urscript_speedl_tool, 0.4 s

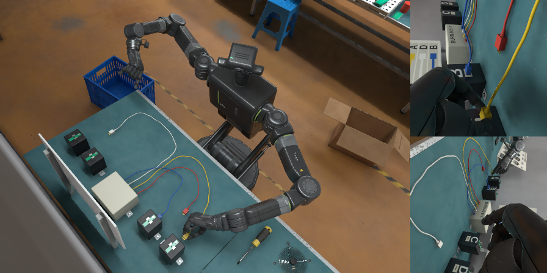R -248 1027 1016, -50 71 -50, 70 0 -71, 72, tips 15 -12 123, 15 106 124, 6 43 74, -10 40 67, -22 39 60. L 63 1171 348, -51 71 -48, 72 6 -69, 5, tips 16 -33 125, 17 -61 126, 7 -45 63, -11 -43 56, -22 -42 51. Base. Camera 1221, 9 82 57, 99 -11 0

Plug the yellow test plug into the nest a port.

speedl(in_tool([0.000, 0.000, 0.000, 0.00, 0.00, 0.00]), a=5) # right
rq_move(65) # right
set_thumb([0.000, 0.000, 0.000]) # right
set_index([0.000, 0.000, 0.000]) # right
set_middle([0.000, 0.000, 0.000]) # right
set_ring([0.000, 0.000, 0.000]) # right
set_little([0.000, 0.000, 0.000]) # right
speedl(in_tool([-0.008, -0.001, 0.011, 0.02, 0.00, -0.01]), a=5) # left
rq_move(255) # left
set_thumb([0.000, 0.000, 0.000]) # left
set_index([0.000, 0.000, 0.000]) # left
set_middle([0.000, 0.000, 0.000]) # left
set_ring([0.000, 0.000, 0.000]) # left
set_little([0.000, 0.000, 0.000]) # left
set_base([0.000, 0.000, 0.000])
